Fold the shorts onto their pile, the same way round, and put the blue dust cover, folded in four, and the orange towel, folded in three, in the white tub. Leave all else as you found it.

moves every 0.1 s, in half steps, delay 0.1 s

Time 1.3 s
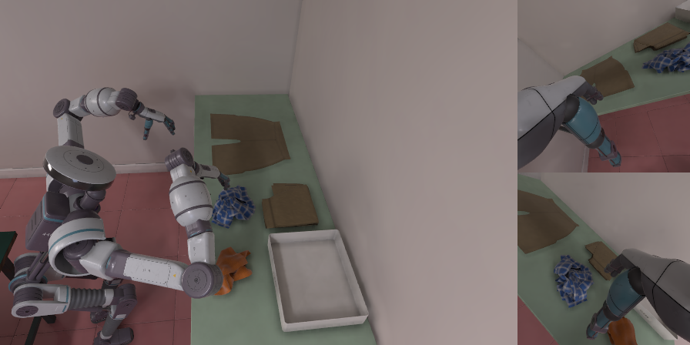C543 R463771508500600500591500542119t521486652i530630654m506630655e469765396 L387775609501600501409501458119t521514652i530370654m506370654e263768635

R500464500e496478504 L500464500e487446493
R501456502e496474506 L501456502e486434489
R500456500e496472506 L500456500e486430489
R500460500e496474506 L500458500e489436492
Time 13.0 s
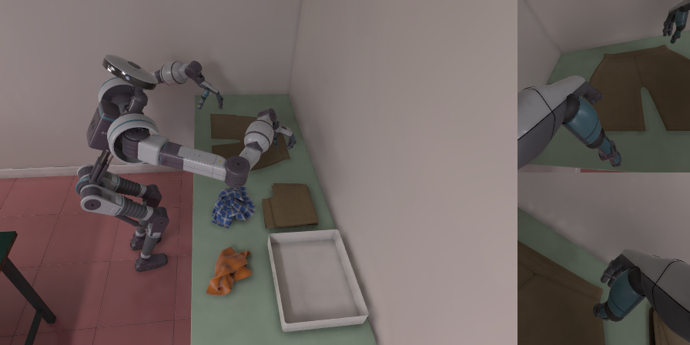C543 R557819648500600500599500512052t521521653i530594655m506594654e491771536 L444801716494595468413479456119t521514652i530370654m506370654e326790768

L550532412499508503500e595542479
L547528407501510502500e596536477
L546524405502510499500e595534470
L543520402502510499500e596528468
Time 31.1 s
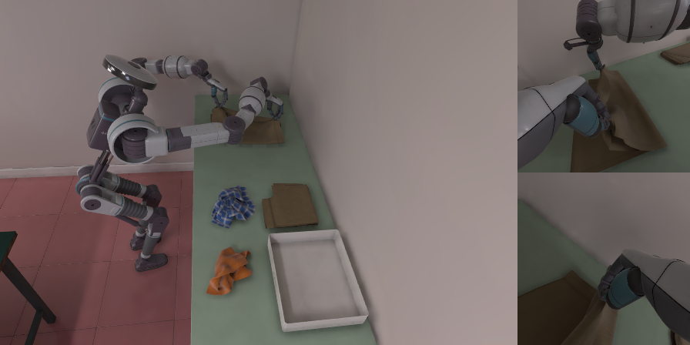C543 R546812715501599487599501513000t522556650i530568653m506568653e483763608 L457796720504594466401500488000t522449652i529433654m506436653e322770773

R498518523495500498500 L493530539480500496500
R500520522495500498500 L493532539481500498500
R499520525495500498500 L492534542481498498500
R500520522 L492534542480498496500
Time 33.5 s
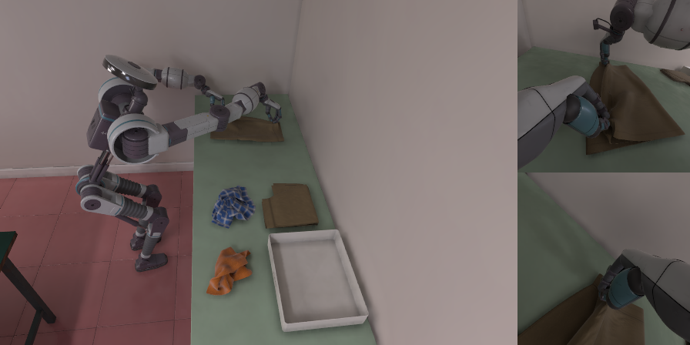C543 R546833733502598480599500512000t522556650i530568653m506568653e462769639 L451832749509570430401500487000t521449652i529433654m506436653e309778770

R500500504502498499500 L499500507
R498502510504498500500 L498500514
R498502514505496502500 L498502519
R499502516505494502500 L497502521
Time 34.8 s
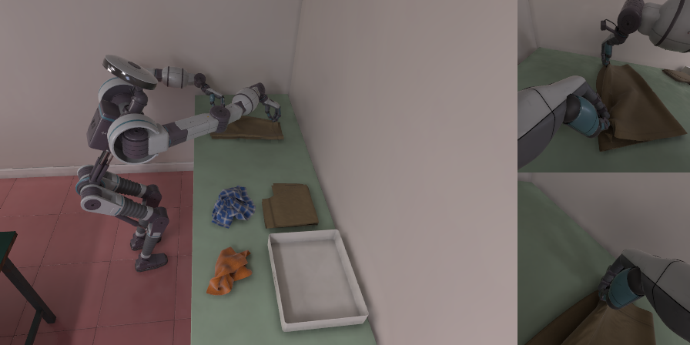C543 R545834738503599486598500518000t522556650i530568653m506568653e462770639 L450833756509570430401500487000t521449652i529433654m506436653e309779770

Li500514495
Rt501507498i500491497m500497499 Lt502488496i500509497m500502499
Rt500496502i500498500m500501501 Lt500499499i501501499m500496500
Rt499490503i500502501m500503501 Lt500506501i501496500m500493501
Rt499489503i500503501 Lt500506502i501496501m500494501
Rt500493502 Lt500506502
Rt500496500i500502500m500502500 Lt500505501i500497501m500497501
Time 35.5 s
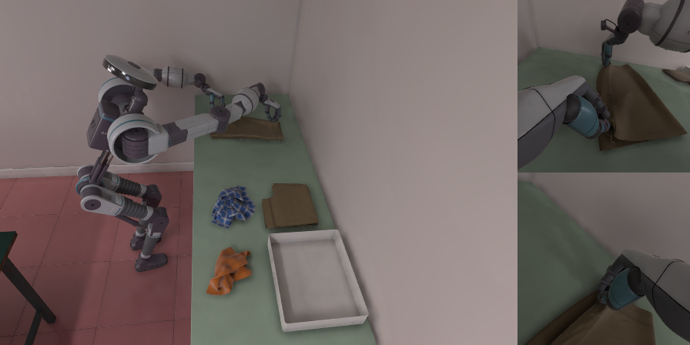C543 R545834738503599486598500518002t521547653i530570654m506570654e462770639 L450833756509570430401500487004t521454653i530430654m506429654e309779770

Rt500496500i500503500m500504501 Li500497500m500497500
Ri500503500
hold
Ri500502500 Lm500499500
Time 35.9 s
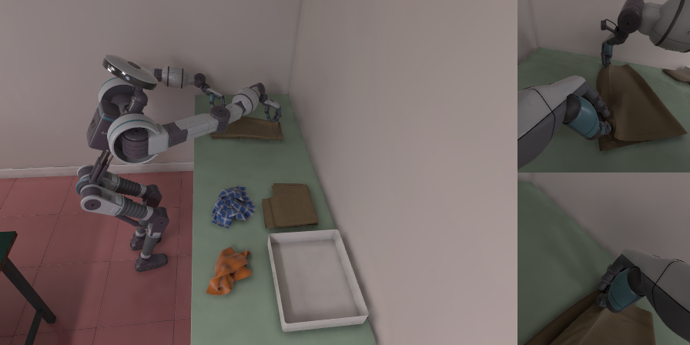C543 R545834738503599486598500518011t521542653i530573655m506574655e462770639 L450833756509570430401500487012t521458654i530426655m506426654e309779770

Rt500497500i500503500m500503500 Lt500503500i500497500m500497500
Ri500503500 Lm500497500
Rt500497500
hold
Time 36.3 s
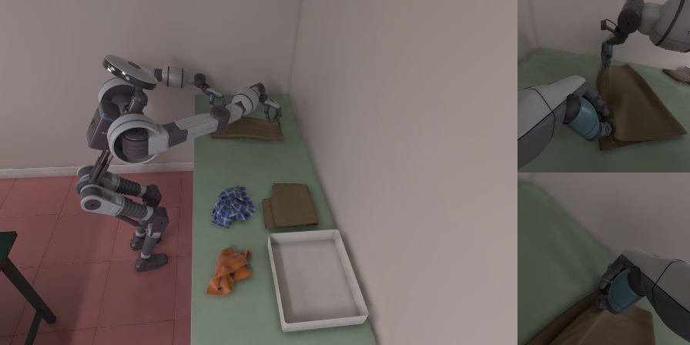C543 R545834738503599486598500518017t521539653i530577655m506577655e462770639 L450833756509570430401500487018t521461654i530423655m506423654e309779770

hold
Rt500498500i500501500m500502500 Lt501501500i500499500m500499500
Rt500497500i500503500m500504500 Lt501503500i500497500m500497500
Lm500497500
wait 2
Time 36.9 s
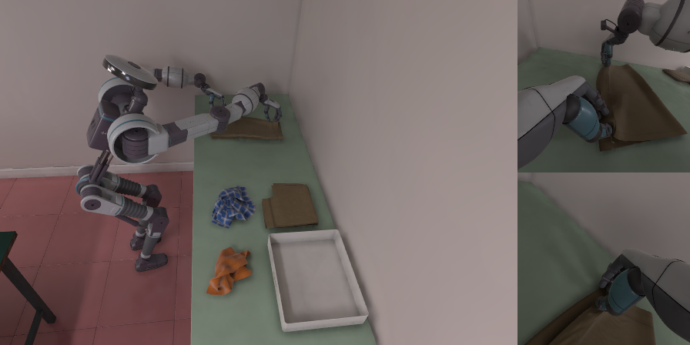C543 R545834738503599486598500518023t521536653i530580655m506580655e462770639 L450833756509570430401500487023t522464654i530420655m506420654e309779770

hold
Rt501498500i500502500m500501500 Lt500501500i500499500m500499500
Rt501496500i500503500m500503500 Lt500504500i500497500m500497500
Ri500503500 Lm500497500
Rt500498500
hold
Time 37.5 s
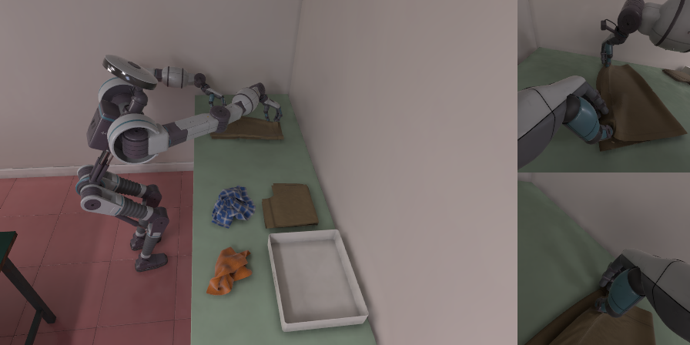C543 R545834738503599486598500518030t521533653i530583655m506583655e462770639 L450833756509570430401500487030t521467654i530417655m506417654e309779770

hold
Rt500498500i500502500m500502500 Li500499500m500499500
Rt500497500i500503500m500503500 Lt500503500i500496500m500497500
Rt500497500m500503500 Lm500497500
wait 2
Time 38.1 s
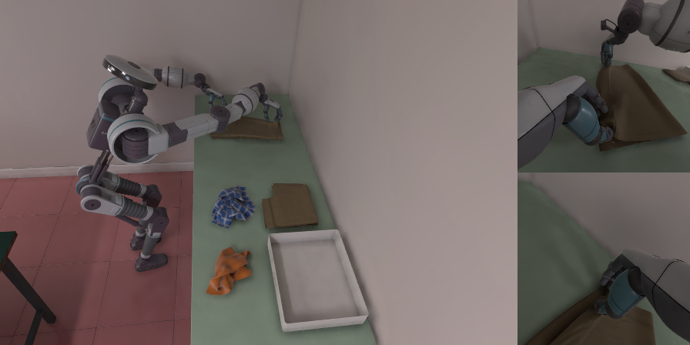C543 R545834738503599486598500518036t521530653i530587655m506587655e462770639 L450833756509570430401500487037t521471654i530413655m506413654e309779770

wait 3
R500494500t500499500i500501500m500501500 L500494504503502501500t500501500m500499500
R500488500501502502500t500498500 L498488510504502500500
R502480499503504501500t500497500i500503500m500503500 L498480514504500500500t500503500i499497500m500497500
R500474500503506501500t500498500i500501500m500501500 L497474517507500501500t500501500i499499500m500499500
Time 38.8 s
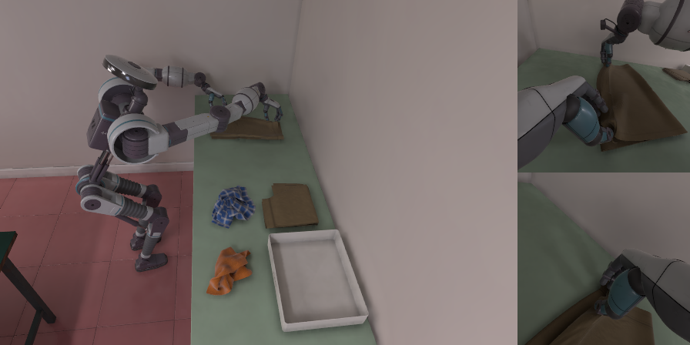C543 R545832738502599487598500517038t521529653i530587655m506587655e462769639 L450832757509572431401500488038t521471654i530413655m506413654e310778770

R501468497505506502500t500496500i500504500m500504500 L499466516510500502500t500503500i500497500m500497500
R499462498505504502500t500499500i500501500m500501500e519478484 L499462512510500502500t500501500i500499500m500499500
R502460495504504500500t500496500i500504500m500504500 L502458504512500501500t500504500i500496500m500496500
R501458493505502502500t500499500i500501500m500501500 L503456496517502503500t500501500i500499500m501500500
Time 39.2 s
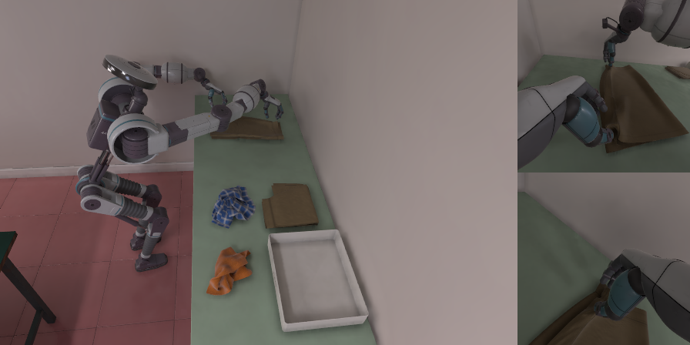C543 R545826738501599490599500513044t521526653i530591655m506591655e465766636 L450825761508576435401500488043t521474654i530410655m505410655e309775770

R501458479505502502500t500495500i500504500m500504500 L507454492521502503500t500504500i500497500m500497500
R502454468507500501500t500499500i500501500m500501500e552482438 L513452487523500502500t500501500i500500499m500499500
R502454454507500501500t500496500i500504500m500504500e557474418 L521448478524500504500t501504500i500497500m500496500
R503454443505500502500t500499500i500501500m500501500e555474419 L522446473524500504500t501501500i500499500m500499500
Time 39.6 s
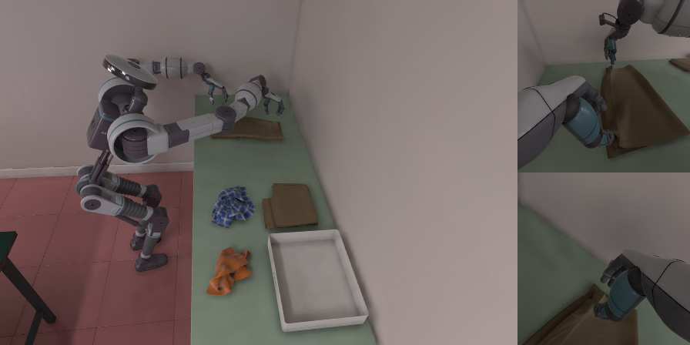C543 R545817734501600494599500512051t521522653i530594655m506594655e473763627 L451816760507585447401500488049t521477654i530408655m506407655e309771771

R502456441506500504500t500496500i500504500m500504500e549480419 L525450470521500503500t500504500i500496500m500497500
R501460444t501499500i500501500m500501500 L524454472519500502500t500501500i500499500m500499500
R501468453504500503500t501496500i500503500m500503500 L520464477514502502500t500504500i500496500m500496500
R501476466 L515474481512502501500t500504500i500496500m500496500
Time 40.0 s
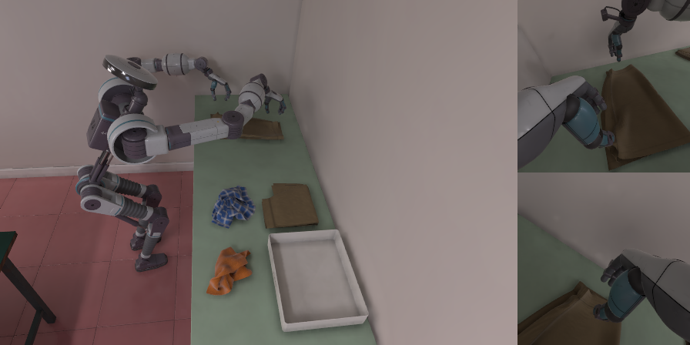C543 R546807722501600499599500512057t521520653i530597655m506597655e483758609 L456805755505592462401500487055t521479654i530405655m506404655e314769772

R502488481 L509486491
Rt500499500 L503496496
hold
R499500503
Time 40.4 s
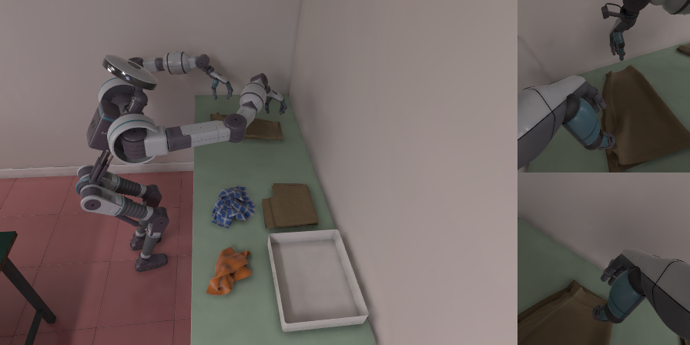C543 R546804717500600500599500512061t522517653i530598655m506599655e486757603 L458801752504594467401500488062t521483654i530401655m506401655e317770772

R500500500 L502500499
R504502494 L513500500
R507506487503498501500 L529500499501502502500e530506503
R511510481505496502500 L547502499503504501500
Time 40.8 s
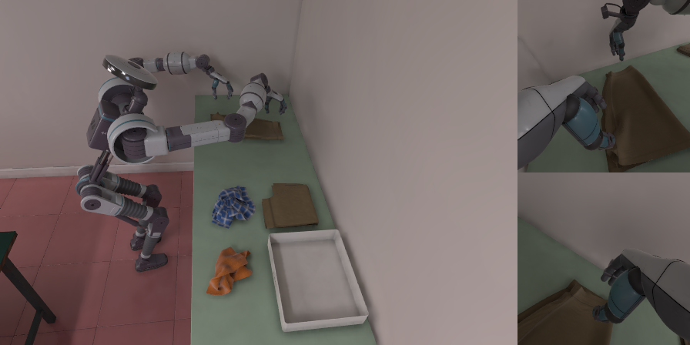C543 R546804717500600499599500512061t522517653i530598655m506599655e486758603 L459801752504594466401500488062t521483654i530401654m506401655e318770773

R514512475505496502500 L560502499504504500500m500501500
R517514471507496501500 L569504495504504500500
R517514471507494501500 L575504494503504501500
R517514471507494501500 L577506493504506500500
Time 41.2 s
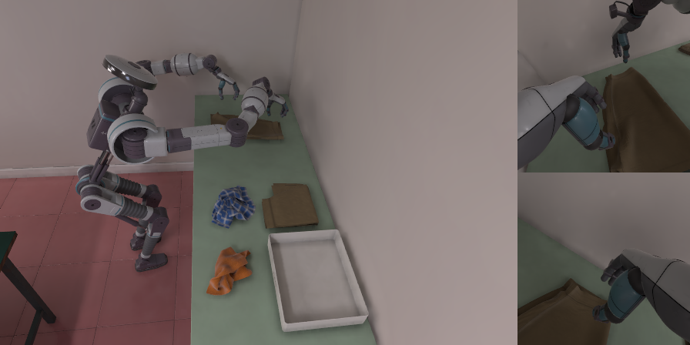C543 R548806712499600504599500515061t522517653i530598655m506599655e489760596 L471802752503595468400500491062t521483654i530401654m506401655e332774773

R515512472508494503500t500501500e512510456 L577506493504506500500t500499500i500501500
R513516473508494503500 L576508491504504500500
R514514475507494501500 L576508491504504500500
R513516478507494501500 L573510490504506500500e577504484
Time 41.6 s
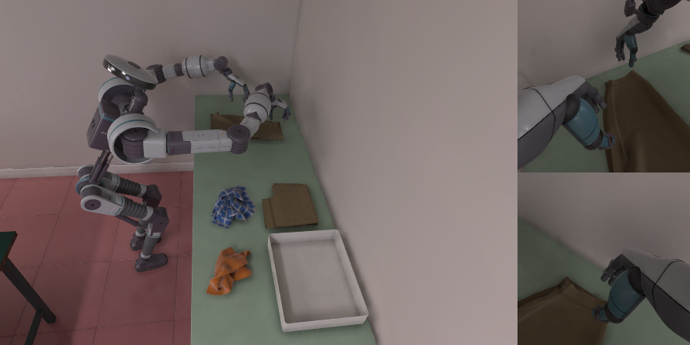C543 R552809707498600509598500520061t522517653i530598655m506599655e491763586 L488803750501595470400499495061t521483654i530401655m506401655e350778770

R512512480507494501500m500499500 L572508488504506498500
R511514481508494503500 L572510486505504497500
R510514484508496503500 L572510486506504499500
R507514487505496502500 L572510486504504500500
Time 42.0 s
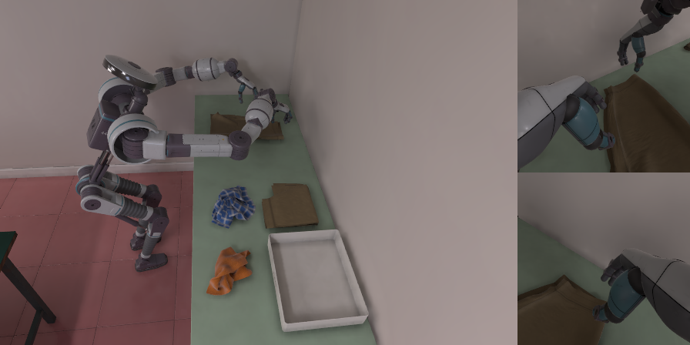C543 R554812702496599514597500524060t522517653i530598655m506598655e492767579 L503805748500596472400499500061t521483654i530402655m506401655e367780766

R508514489503496501500t500501500i500499500 L571512485504504498500
R507516492503498501500 L570518483504502498500t500499500i500501500m500501500
R507516492503498501500 L570518483504500498500e563496470
R507514492 L569520481504500498500
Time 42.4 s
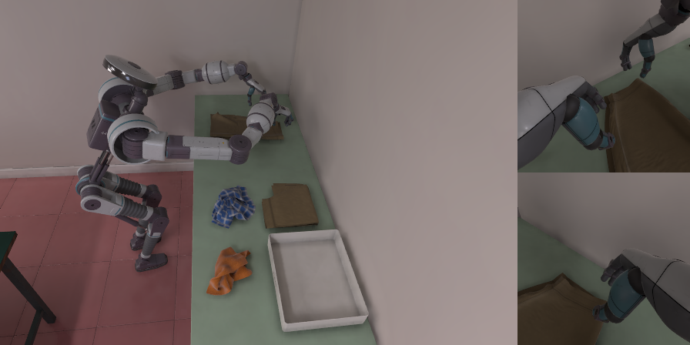C543 R556815700495598517596500526059t522518653i530598655m506598655e492770575 L519808745499597474400499502061t521483654i530402655m506402655e383781759

R507512492503498501500m500499500 L566524480504502498500t500499500
R505512493 L566528476504502498500
R505514493e500502491 L566530476504500498500
R504514496502498499500e501500493 L565532474504500498500
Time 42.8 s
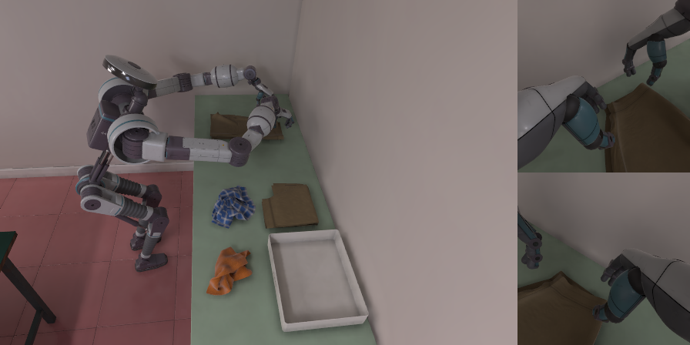C543 R557818698494598518596500528059t522518653i530598655m506597655e492772573 L534813740498597476400499504059t521482654i530402655m506402655e397780751

R503514496 L565532474504500500500
R501514497501498502500t500501500i500499500 L561532474504500500500i500501500m500501500
R502512499 L553530476504502498500
R502508499 L540524482
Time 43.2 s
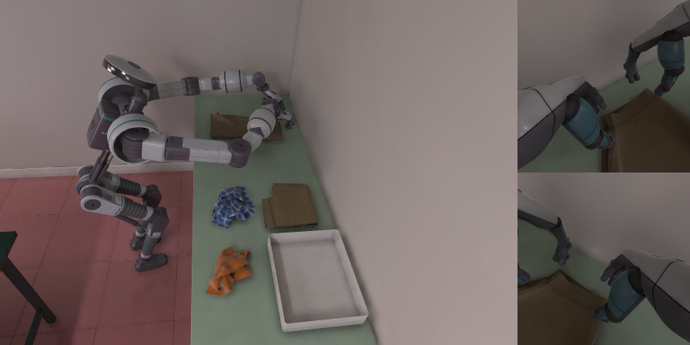C543 R558821698494598519596500529058t522518653i530597655m506597655e492773572 L547820734498598478400499504059t521482654i530403655m506403655e410780740

R500506500502500499500 L528516488
L513508494
hold
L500500500
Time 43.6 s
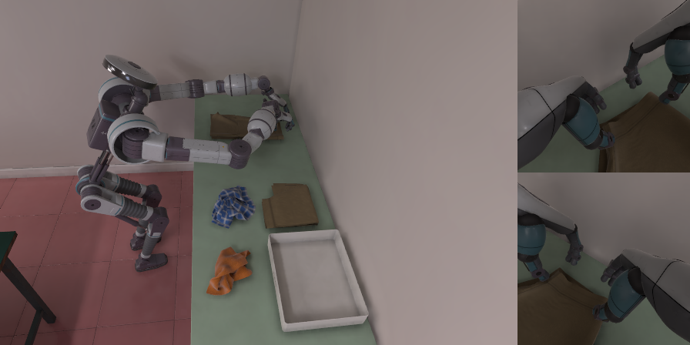C543 R558823697494598520596500529058t522519653i530597655m506597655e492774572 L554824731498598479400499505058t521482654i530403655m506403655e417780734

hold
L502502499
R501508502 L501508497
R501516502 L502514495
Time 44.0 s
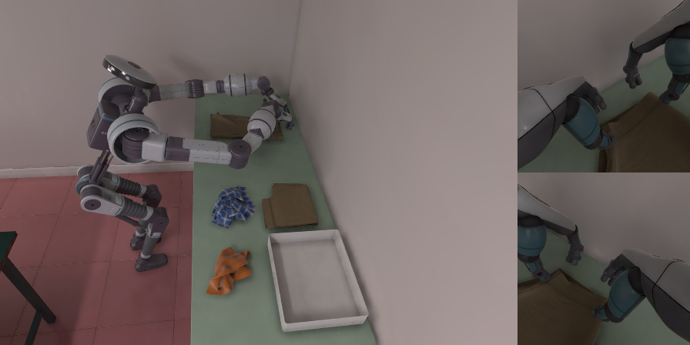C543 R558823698494598520596500529058t522519653i530597655m506597655e492774572 L554824731498598479400500505058t521482654i530403655m506403655e417780734

R502526504 L503522492502500499500
R502530504 L504528489
R500536504 L504530489
R502534504 L504528491
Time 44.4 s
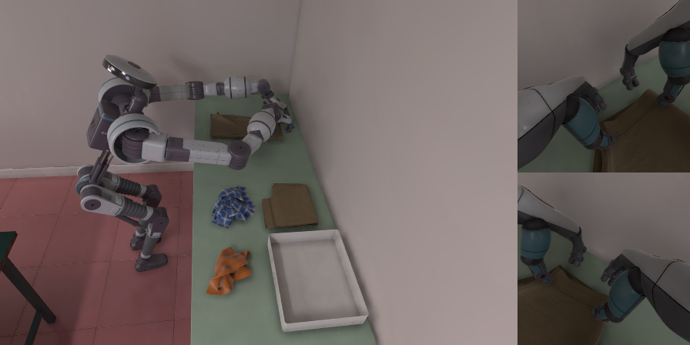C543 R559828698494598520596500529058t522519653i530597655m506597655e492776573 L555829729499598480400500505058t521482654i530403655m506403655e417783733

R502528504 L504524491
R501518502 L503518492e497502499
R500510500500498500500 L500508496
L500502500
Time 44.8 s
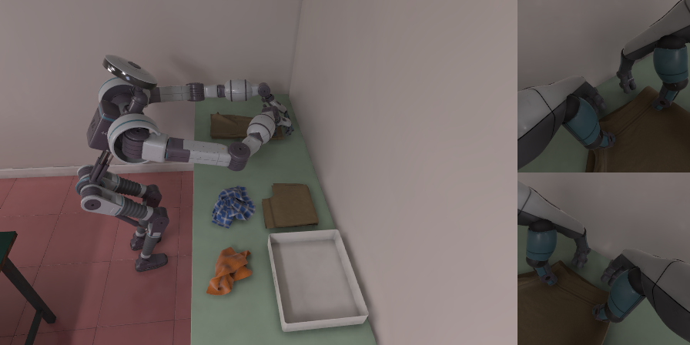C543 R559834699494598520596500529058t522519653i530597655m506597655e491780574 L555834728499598480400500505058t521482654i530403655m506403655e417784732

hold
hold
hold
R500504500 L500504500
R499508503 L499506498
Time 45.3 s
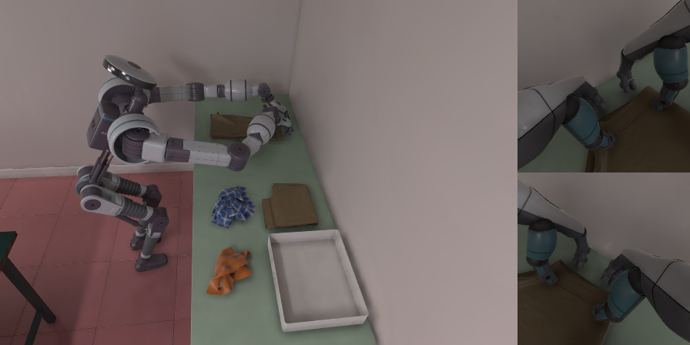C543 R559834699494598520595500530058t522519653i530597655m506597655e491780574 L555834728499598480400500505058t521482654i530403655m506403655e417784732

R499510503 L499508498
R501508502 L500508500
R500508500 L500508500t500499500
R499508503 L501510497
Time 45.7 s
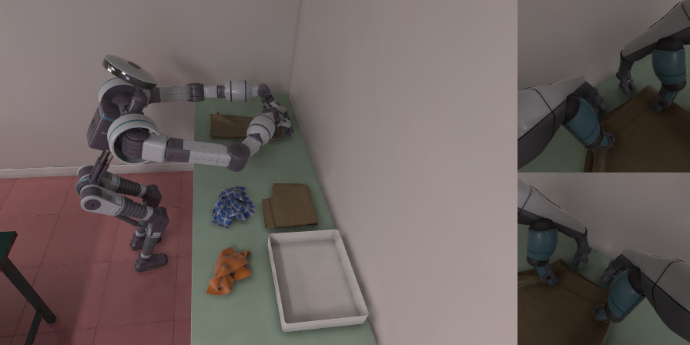C543 R559836699494598520595500530058t522519653i530597655m506597655e490781574 L555835727499598480400500505058t521482654i530403655m506403655e417785731

R499510503
R501510502 L499510498500500500500
R501510502 Lt500499499m500499500
R501510502
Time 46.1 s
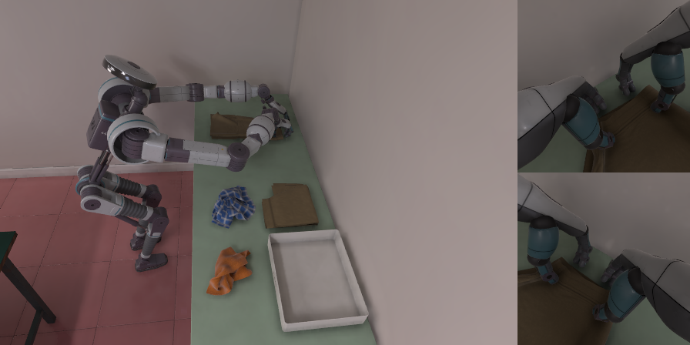C543 R558837699494598520595500530057t522519653i530597655m506597655e490781575 L555835727500598480400501505058t521481654i530403655m506403654e417785731

Rt499500501
R501510502 L502512499t500499500
hold
R501512502t498500500 Lm500500501
hold
Lt500498500
Rt498500499
Lt501498501
hold
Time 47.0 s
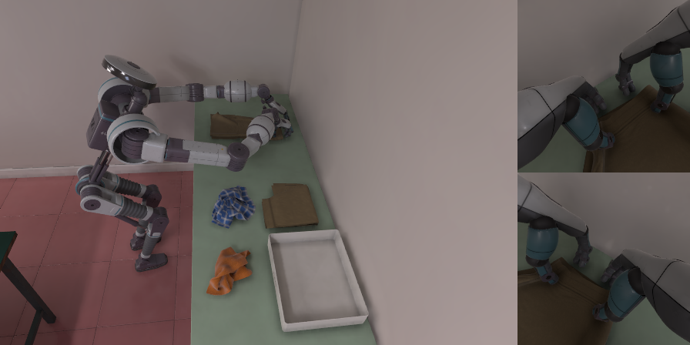C543 R558837700494598520595500530057t522519653i530597655m506597654e490782575 L555836727500598480400501505058t521481653i530403655m506403654e417785731

Rm500501500
Rt499502500i500498500m500498500 Lt500497500i500502500m500501501
R498512501t500503500m500499500 L499512498t500496499m500501500
R497512499t500507500i499495500m500497500 L497512499t501492499i500504500m500502500
R496512500t501515498i499491498m500495499 L496512500t501485498i500508499m500505499
R496512500t500516498i500490498m500493499 L496512500t501485498i500509499m500506499
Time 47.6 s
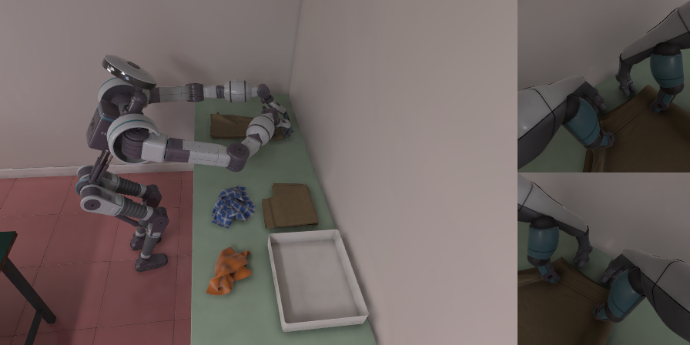C543 R558837700494598520595500530054t522521653i530594655m506596654e490782575 L555835727500598480400501505054t521479653i530406655m506403654e417786732

R497510499t501519497i500489498m500492499 L496512500t501481497i500512498m500509499
R499510498t501518496i500489498m500491499 Lt501487498
R499510498i500491499m500492499 L497510499t500491498i500506499m500507499
R497510499t500507499m500494500 L496510500t500496499m500506500
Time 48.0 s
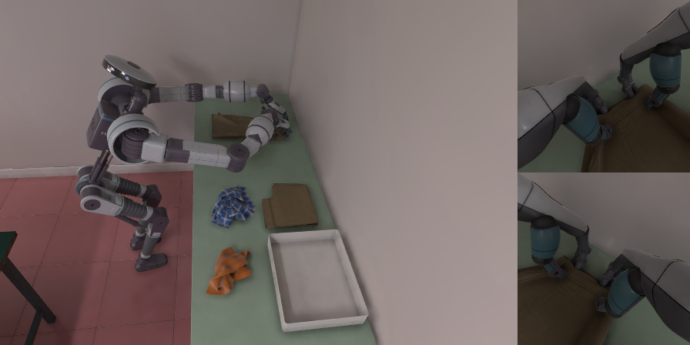C543 R557837699494598520595500530024t523540650i530581652m506587653e490782574 L554836727500598480400501505026t523461651i530418653m506411653e416786733

R496510500t499500501i500499501 L494512501t500499500
R496510500t499497502i500501501m500497501 L494512501t500499500
R495512498t499496502 L494512501m500504500
R495512498t499495502i500501501 L494514501t500497500i500502500
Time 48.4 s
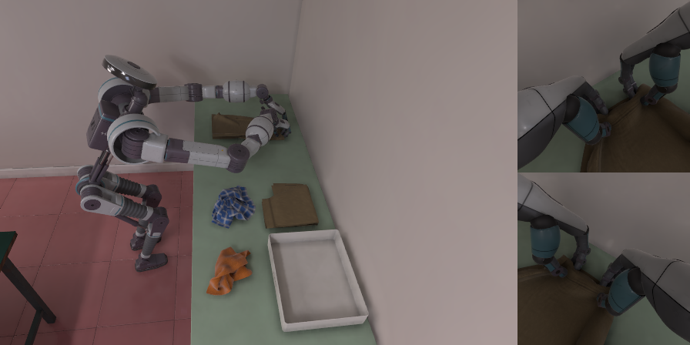C543 R556837699494598520595499530015t523544650i530577653m506583653e490782573 L553836727500598480400501505021t523459650i530421652m506414653e414787734

R495514498m500498501 L494514501t500494499i500505500m500506500
R495514498t499497501m500497500 L494514501t500491498i500507499m500507499
R495514498t499500500i500498499m500496500 L494514501t501489497i500508498m500508499
R495514498t499502500i500496499m500496500 L492514502t501489497i500508498m500508499
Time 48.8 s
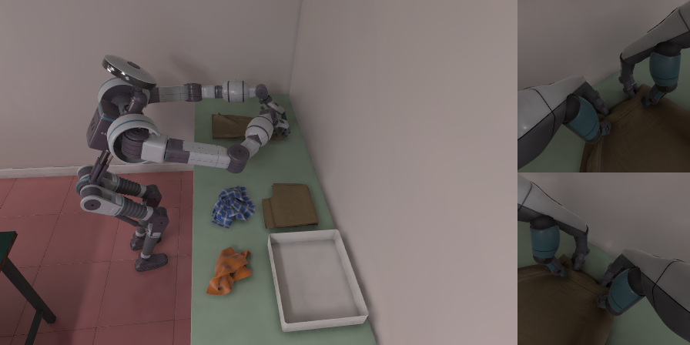C543 R556837699495598520595499530017t523542651i530578654m506582653e490783573 L552836727500598480400501505014t523455650i530424653m506417653e413787735

R493514499t500507498i500493498m500494499 Lt500491497i500507498m500507499
R493514499t500511497i500491498m500493499 L493514504t500491497i500507498m500507498
R495514498t501513495i500490497m500493498 Lt500491497i500507498m500507498
R495512498t501511496i500491497m500494498 L493514504t500490497i500508498m500507499
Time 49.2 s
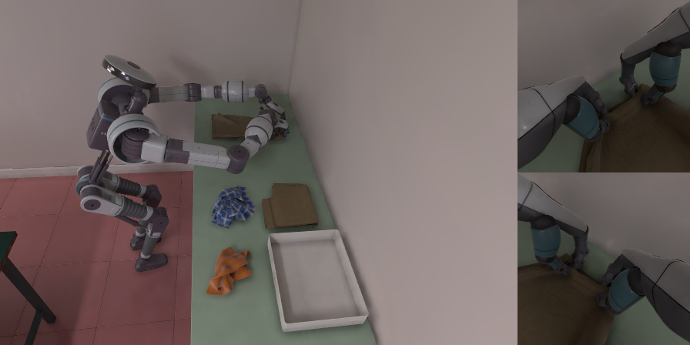C543 R555837699494598520595499530006t523548650i530573652m506578653e490783572 L551836727500598480400501505005t524450649i530428652m506421653e412788735

R495512498t500510497i500491497m500494499 L492514502
R495512498 L493516504t500489496i499509497m500508498
R495514498t500510497m500494499 L493516504i499510497
R495514498i499490497m500494499 L493516504
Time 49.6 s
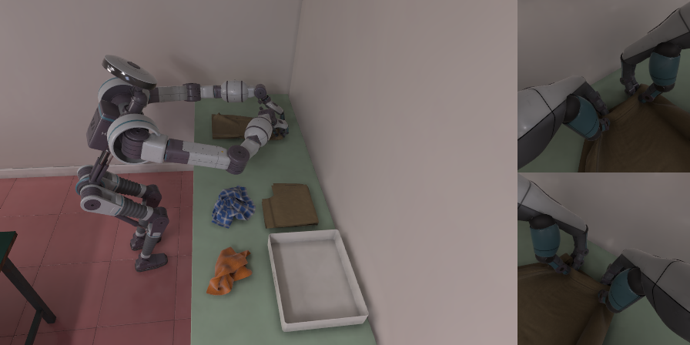C543 R554838698494598520595499530000t523552649i530571652m506575653e490783571 L551836727501598480400502505003t524449649i530428652m506423653e411788736

R495516498t500510497i499489497 L493514504t500488496
R493516499t501511496m500493498 L492514506m501507499
Rt501512496i499488496 L492514506i500510497
R495514498m500493498 L494516505t500487495i500511496m500508498
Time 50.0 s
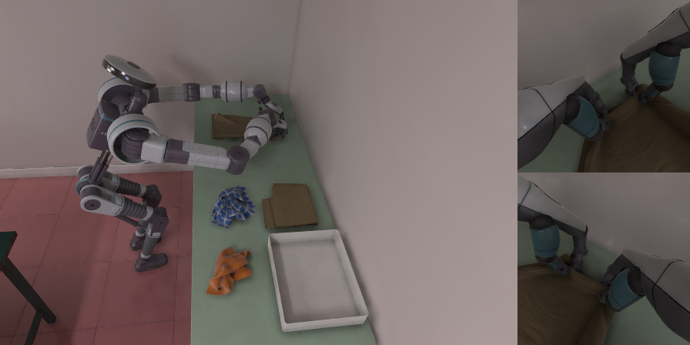C543 R553837698494598520595499530000t523552650i530571653m506574653e490783571 L550836727500598480400502505003t524449650i530428653m506424653e410788737

Li500512496
Rt501513495i500487496m500493498 L496516504t500486495
R499516498
Ri500487495m501493498 L496516506i499512496m501507498
Rt501514495i500487495m501492498
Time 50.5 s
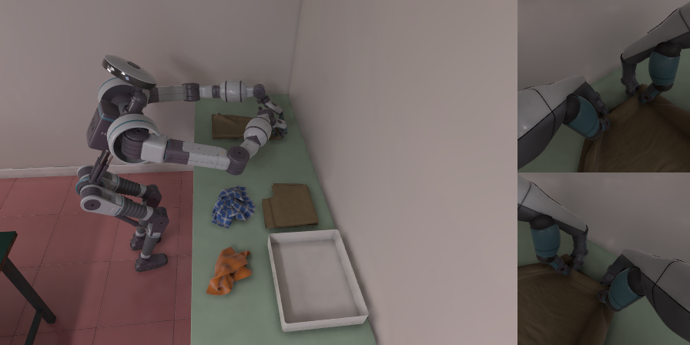C543 R552837698494598520595499530000t523552650i530570654m506573653e490783571 L549836727500598480400502505001t524449650i530428653m506426654e410789738

Lm500508498
Lt500485494i500513495
Rt501515494i499486495
hold
Lm501507497
R499514498m500492497 L496514506
R497506499498502501500 L495506507
R495494498500502500500 L494494505500498500500
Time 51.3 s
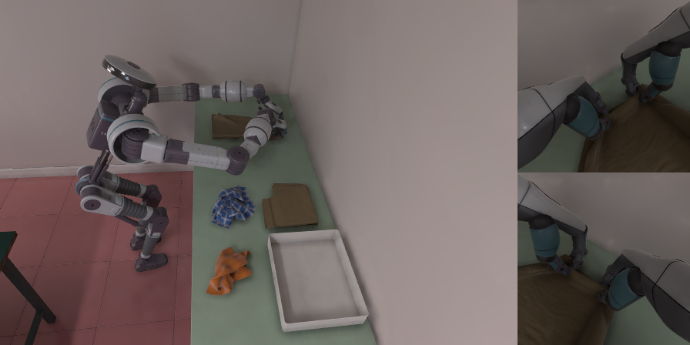C543 R552837698494598520595499530000t523552651i531570654m506571654e490783570 L549836727500598480400501505001t524449650i531429653m506427654e410789738

R494476496501502497500 L492478506
R491460496500502496500t501516494 L488460504500500496500
R488446495499500494500t500513495i499487495 L486446503499500494500
R485442496500500491500t500511496i499489496m500497499e507472487 L483442502501500493500
